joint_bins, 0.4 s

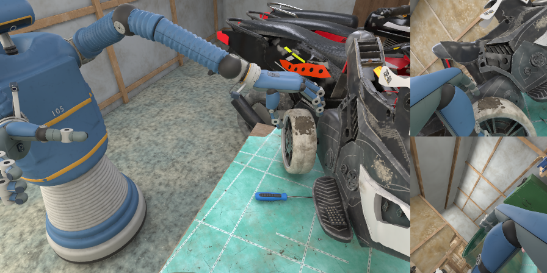R joints 153 1 10 145 30 89 69, 657 -299 443, 97 25 -7, 26 -94 21, 154, tips 26 -17 196, 37 167 199, 7 168 200, -22 168 194. L joints 116 -8 -14 52 -59 -14 83, 1071 342 256, 40 17 -90, -84 -33 -43, 115, tips 27 -4 198, 37 -146 200, 7 -145 200, -22 -146 194. Torso joints 74. Camera 1188 -488 783, -43 67 -60, 87 48 -8

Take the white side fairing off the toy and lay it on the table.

128 128 128 128 128 128 128 255 128 128 128 128 128 128 128 128 128 128 128 128 113 132 129 110 130 125 124 192 128 128 128 128 128 128 128 128 128 128 128 128 128
